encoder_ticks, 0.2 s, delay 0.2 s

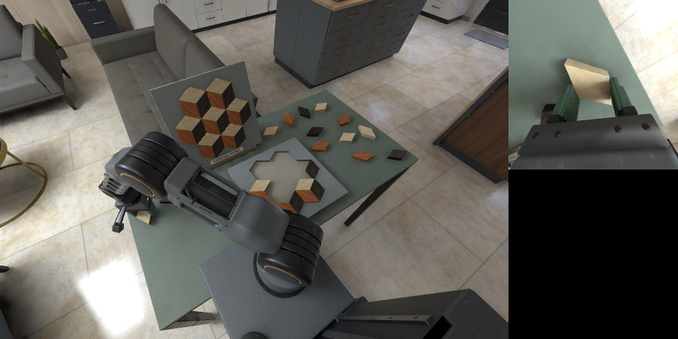R joints -34 58 81 0 41 63, 499 301 866, 1 0 -100, 47 88 0, 51. Torso joints 583. Base. Camera 1 128 1600, 48 -31 -82, -54 -84 0
1656,2703,2974,2047,2511,2760,51,583,0,0,2048

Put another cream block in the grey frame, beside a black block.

1657,2678,2989,2047,2521,2759,48,583,0,0,2048
